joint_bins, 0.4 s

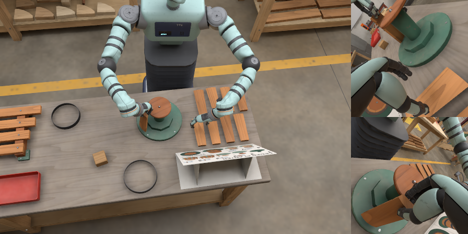R joints 83 38 -46 56 155 -134 -38, 560 -146 1001, 2 -3 -100, -60 80 -4, 11, tips 13 25 104, 19 49 105, 4 49 105. L joints 72 50 -59 76 126 -74 -32, 575 138 902, 3 0 -100, -11 99 0, 61, tips 13 -2 105, 18 -76 106, 4 -76 105. Torso joints 226. Base. Camera 1271 -78 2381, -45 5 -89, 3 100 4

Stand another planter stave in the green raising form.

128 128 128 128 128 128 128 0 128 128 128 128 128 128 128 128 128 128 122 128 114 134 121 123 195 128 128 128 128 128 128 128 128 128 128 128 128 128
